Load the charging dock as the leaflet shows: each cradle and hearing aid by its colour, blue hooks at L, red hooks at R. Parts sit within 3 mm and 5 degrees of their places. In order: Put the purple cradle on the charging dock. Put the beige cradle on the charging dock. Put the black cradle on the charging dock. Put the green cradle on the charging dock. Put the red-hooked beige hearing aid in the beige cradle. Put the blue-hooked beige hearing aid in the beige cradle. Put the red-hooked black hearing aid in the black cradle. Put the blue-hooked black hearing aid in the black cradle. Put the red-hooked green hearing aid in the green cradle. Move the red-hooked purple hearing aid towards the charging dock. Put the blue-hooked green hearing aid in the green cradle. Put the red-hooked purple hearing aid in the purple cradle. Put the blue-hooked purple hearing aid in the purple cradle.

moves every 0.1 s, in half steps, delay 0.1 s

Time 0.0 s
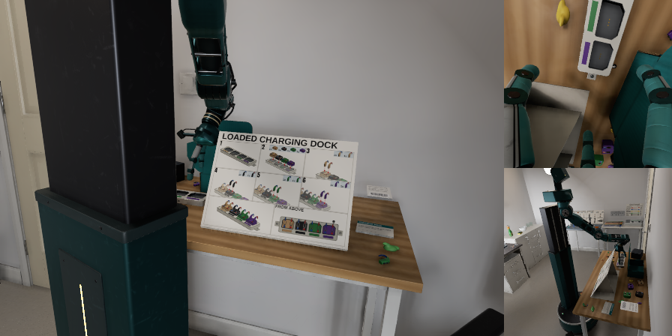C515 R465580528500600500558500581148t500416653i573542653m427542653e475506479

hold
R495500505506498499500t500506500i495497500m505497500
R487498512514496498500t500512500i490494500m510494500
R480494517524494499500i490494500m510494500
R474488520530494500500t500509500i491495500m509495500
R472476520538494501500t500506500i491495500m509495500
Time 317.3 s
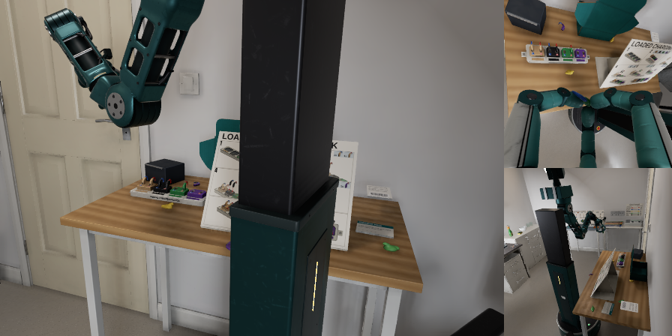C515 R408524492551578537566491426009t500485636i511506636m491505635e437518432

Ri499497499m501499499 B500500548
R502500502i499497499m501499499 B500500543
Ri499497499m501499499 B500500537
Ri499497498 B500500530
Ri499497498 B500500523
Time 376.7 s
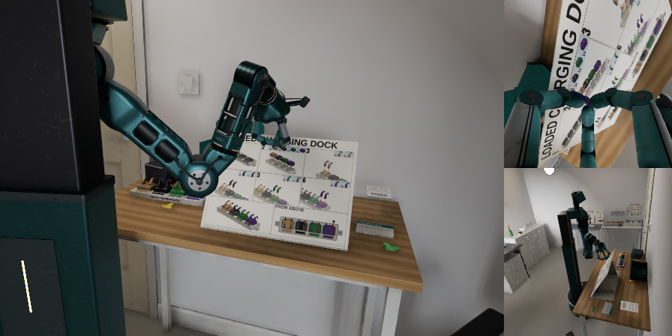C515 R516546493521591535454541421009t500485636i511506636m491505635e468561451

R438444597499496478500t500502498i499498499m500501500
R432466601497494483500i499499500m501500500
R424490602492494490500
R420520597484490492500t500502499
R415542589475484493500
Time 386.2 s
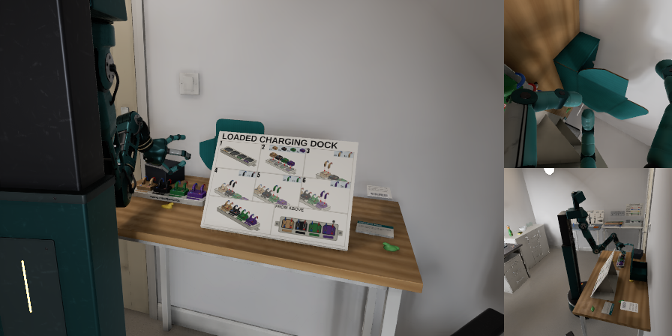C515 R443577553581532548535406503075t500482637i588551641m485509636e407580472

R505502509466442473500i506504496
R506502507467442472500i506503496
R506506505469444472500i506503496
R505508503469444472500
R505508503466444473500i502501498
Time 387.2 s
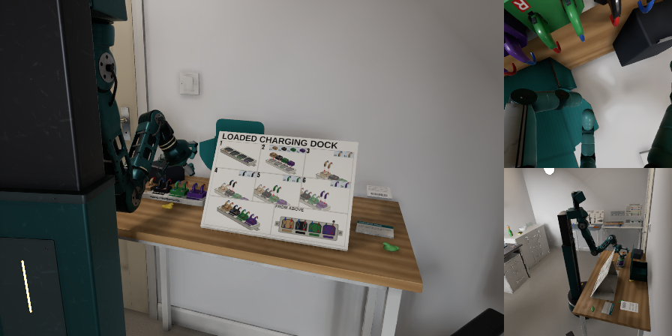C515 R445581556522552582450433555083t500482637i598557635m485509636e414581468

R507512494463444474500
R507512494463444476500
R508514493463444476500
R510514492465444475500
R511514490465444475500
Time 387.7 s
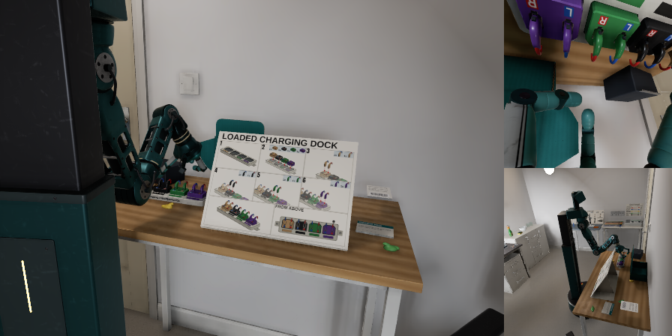C515 R447585553496576565414465537084t500482637i599557634m485509636e419578474

R514514489465444475500
R514516489467444476500
R514516489467442476500
R517516488467442476500
R519518487469444477500
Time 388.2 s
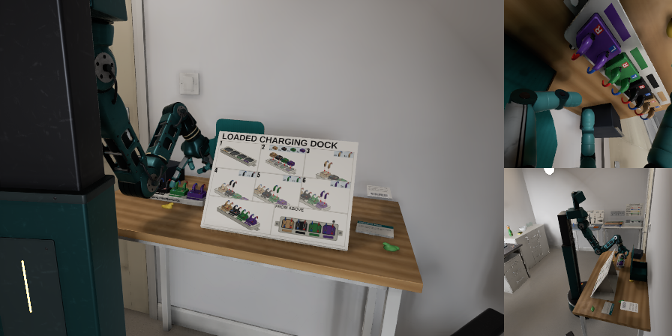C515 R450589549489594533401490493084t500482637i599557634m485509636e422575480

R520518485470446479500
R519516487473452481500
R518512489479458484500
R513512491482466487500
R510508492487472490500
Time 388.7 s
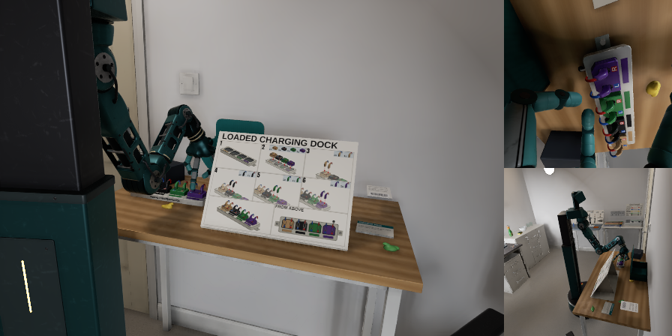C515 R455594545497600505413499452084t500482637i599557634m485509636e424573483

R506504496494484495500
hold
R500500500500500500500
hold
R500502500500504500500
R503506499500522500500
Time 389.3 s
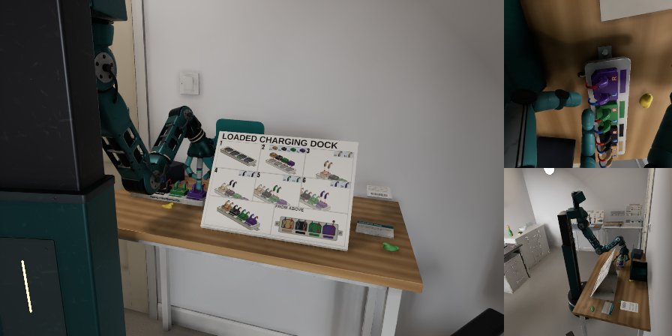C515 R457595544500600500418500443084t500482637i599557634m485509636e424573483

R503508499500542500500
R502510501500552500500
R504514502498548499500
R503524503498530499500
R502532505501512498500
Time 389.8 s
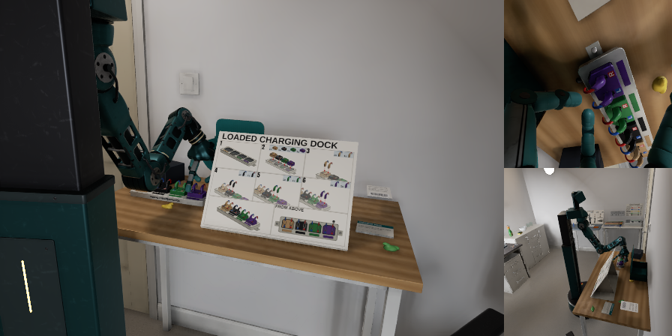C515 R457598544500600500403500477084t500482637i599557634m485509636e423572485

R500534500
R500528496
R499516493
R497508492
R498500495
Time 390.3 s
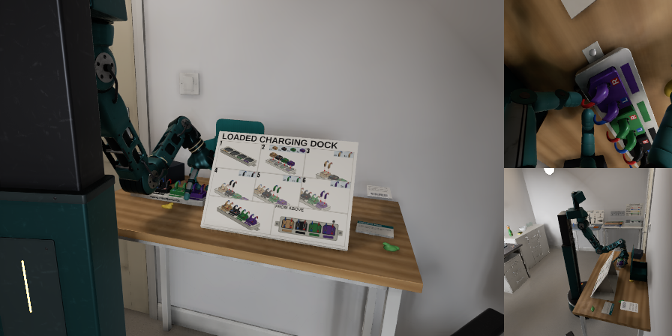C515 R457604544500600500402500479084t500482637i599557634m485509636e422574483

R498498495
R498496495
R495494496
R495494496
R495494497
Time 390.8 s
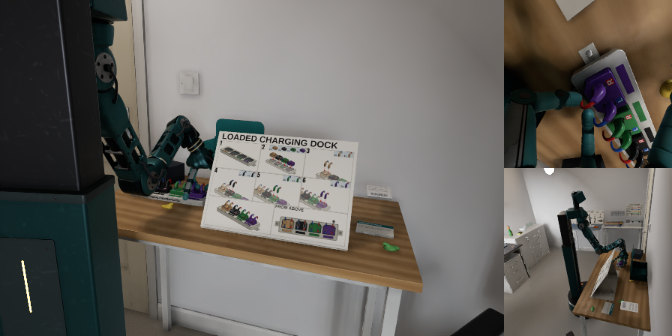C515 R456603543500600500402500479084t500482637i599557634m485509636e422574482

R495496497
R496496500
hold
hold
hold
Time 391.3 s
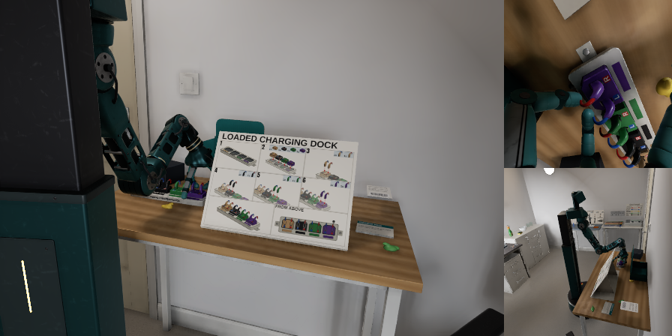C515 R455603542500600500402500479084t500482637i599557634m485509636e421574482

R503500499
R504502500
hold
R502504501
R503504503
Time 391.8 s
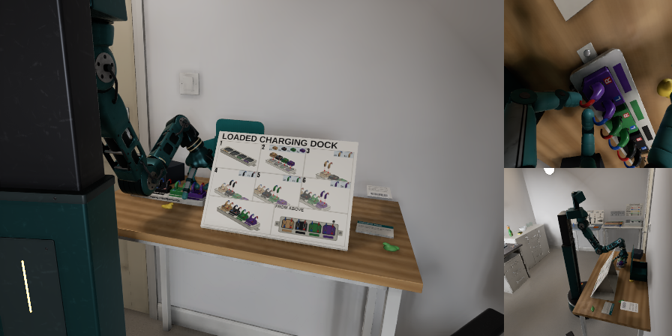C515 R456603542500600500402500479084t500482637i599557634m485509636e421574482

R503506503
R502504505
R500504504
R500502504
R501496507
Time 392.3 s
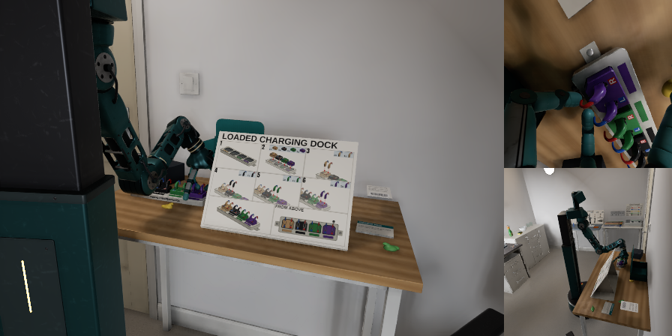C515 R457604543500600500402500479084t500482637i599557634m485509636e422574482

R502486510
R502472505
R500460500500496500500
R499466497500478500500
R499478497500460500500
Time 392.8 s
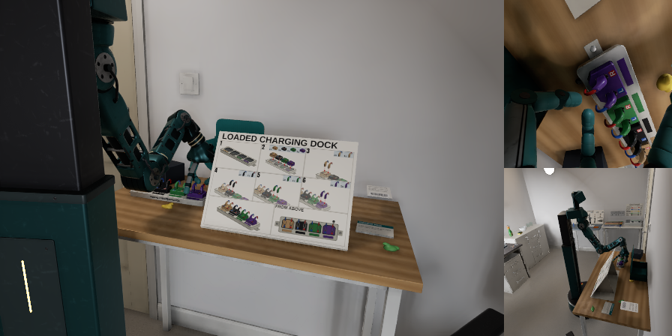C515 R457599545500600500402500478084t500482637i599557634m485509636e422572485

R499486497500450500500
R501486498500452500500
R500492500500468500500
R500496500
hold
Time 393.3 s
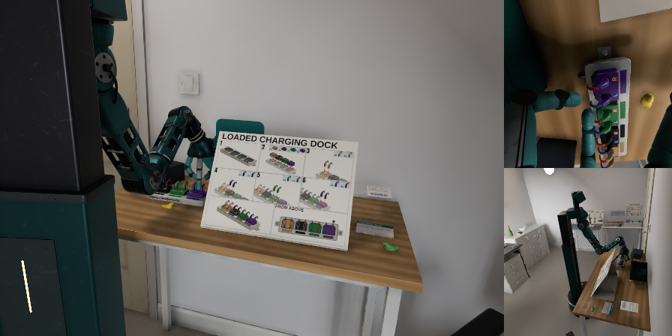C515 R457595544501600500418500443084t500482637i599557634m485509636e424574483

hold
R500506500499522502500
R502510501499542502500
R502512501500550500500
R503514499500548500500
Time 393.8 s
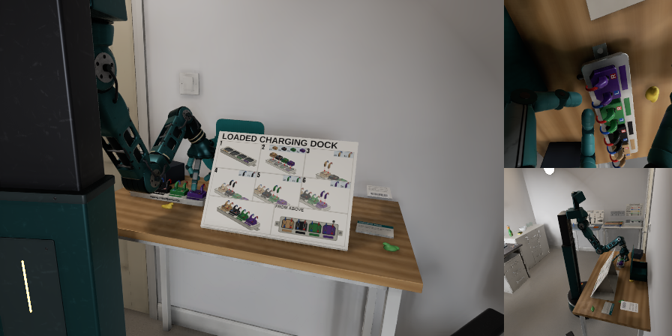C515 R457596544500600500410500456084t500482637i599557634m485509636e423573484

R501524503500530500500
R500532504
R499534502498502499500
R499526497
R498518495
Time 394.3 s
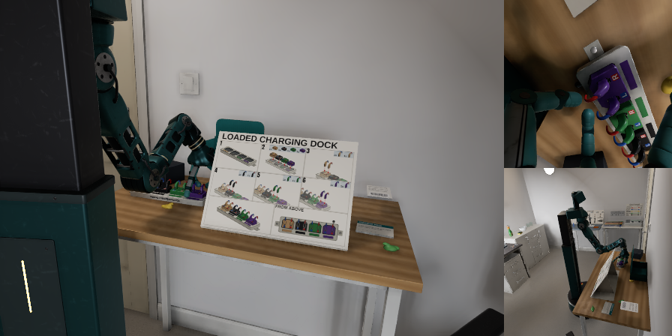C515 R457603545500600499402500478084t500482637i599557634m485509636e422573484

R497508492
R499500493
R499496493
R498496495
R495494496
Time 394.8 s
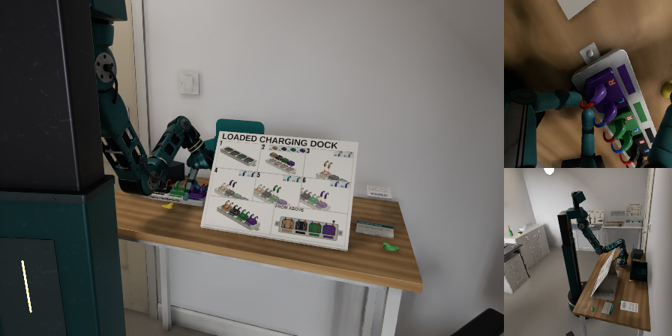C515 R457604543500600500402500478084t500482637i599557634m485509636e422574482

R495494497
R495494497
R495496497
R496496498
R498498499
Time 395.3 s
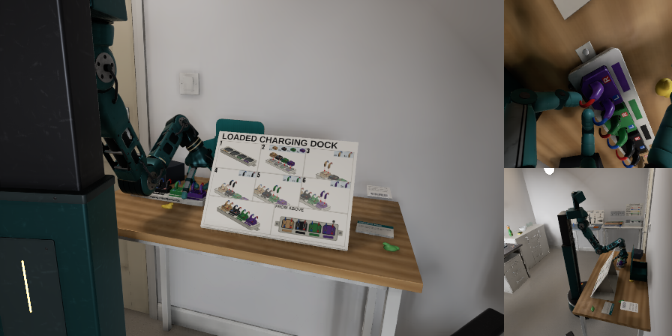C515 R455603542500600500402500478084t500482637i599557634m485509636e421574482

hold
hold
R503502499
R504502500
R504504500
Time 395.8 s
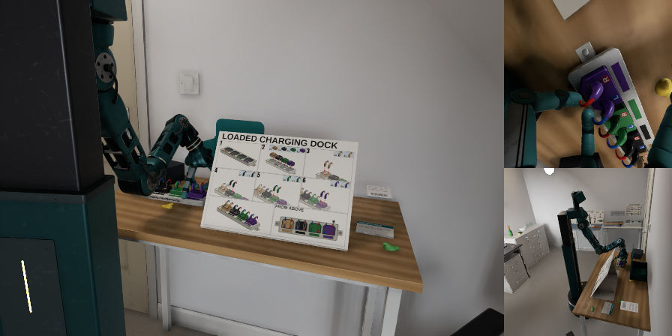C515 R455603542500600499402500478084t500482637i599557634m485509636e421574482

R504504502
R503504503
R502504505
R502504505
R500504504
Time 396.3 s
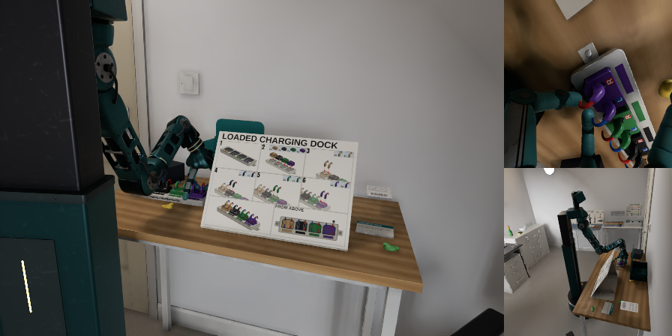C515 R456604543500600499402500478084t500482637i599557634m485509636e422574482

R502502505
R503496508
R503486508
R500472504
R498460499500496500500
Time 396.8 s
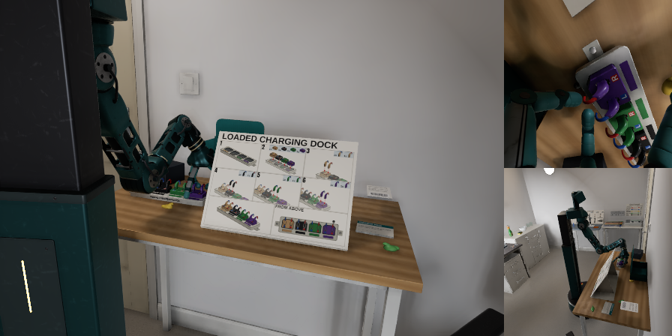C515 R457603544500600499402500478084t500482637i599557634m485509636e422573484

R499466497500478500500
R501478498500460500500
R501486498500452500500
R498486499502454501500
R498492499502470501500
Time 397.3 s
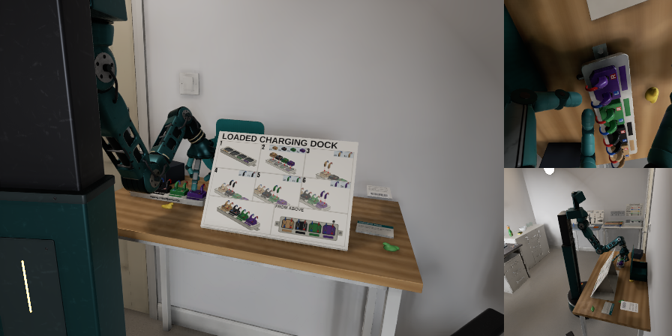C515 R457595544500600499413500452084t500482637i599557634m485509636e423573484

hold
hold
R500476500t500494506i475485517m482510513
R498450499502500496500t500477514i467481518m478513515
R492442490509496480500t500476514i467481516
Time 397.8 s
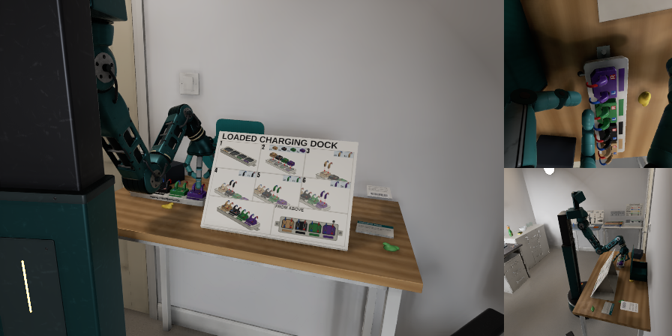C515 R457591544500600500417500444084t500479640i589551642m478513643e424573483

R484448477519494465500t500482508i479488506
R478450466528498458500i486492501
R477446459534500459500i489494500
R480448458536502464500i489494500
R484450459534502469500i489493500
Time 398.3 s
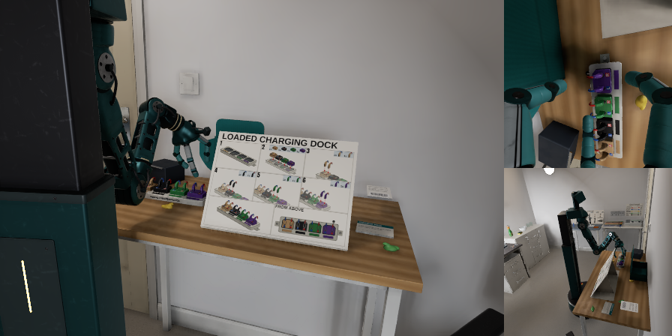C515 R453577537531592522425538447084t500457651i557533652m463521651e415579474

R487456466530502474500i489493500
R489464471523500480500i489494500
R493480481514500489500i489494499
Rt500505499i495497500m505497499
R500500500500500500500t500500501i499499500m499500500
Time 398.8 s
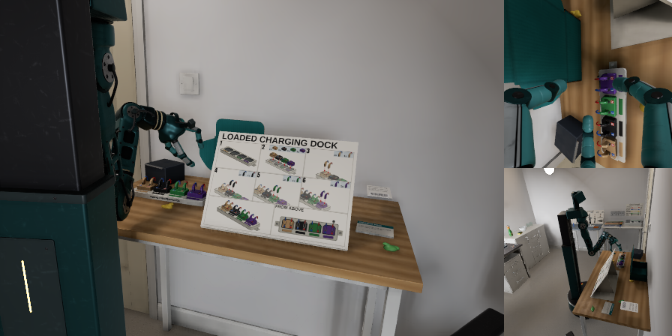C515 R450567530547579540433561458072t500457651i541523652m463521651e410584459

Rt500500501i497498500m500500501
Rt500497501i497499500m497502501
hold
hold
hold
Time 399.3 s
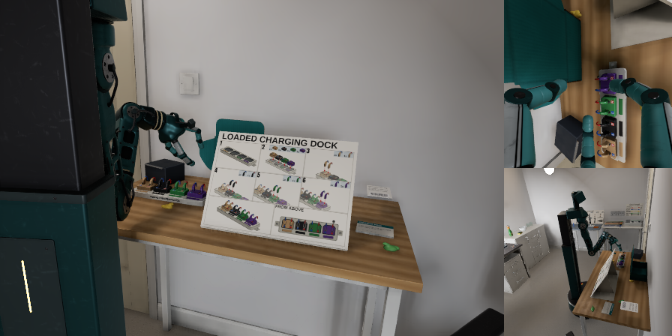C515 R450567531547579540433561458070t500457652i538522652m463522651e410584459

hold
hold
hold
hold
hold
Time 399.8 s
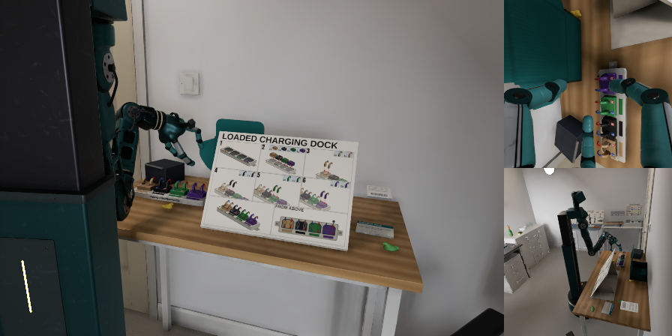C515 R450567531547579540433561458071t500456652i538522652m462522651e410584459

hold
hold
hold
hold
hold
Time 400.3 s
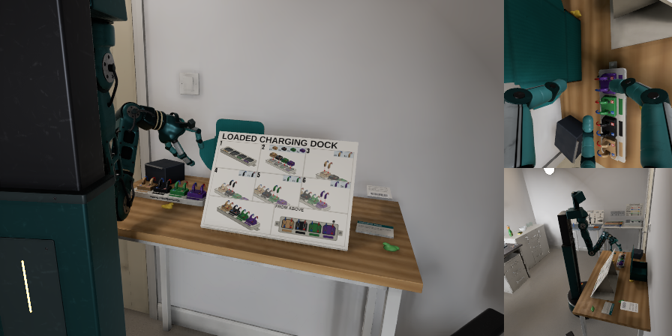C515 R450567531547579540433561458071t500456652i538522652m462522651e410584459

done
